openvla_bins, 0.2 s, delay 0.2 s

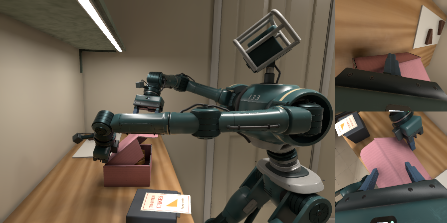R -95 54 832, -22 91 -36, -94 -10 32, 75. L -230 178 801, -19 69 70, 7 -70 71, 0. Base. Camera 1224, 2 -99 -16

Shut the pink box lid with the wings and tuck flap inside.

129 128 128 126 125 147 173 128 128 128 128 128 128 1 128 128 128
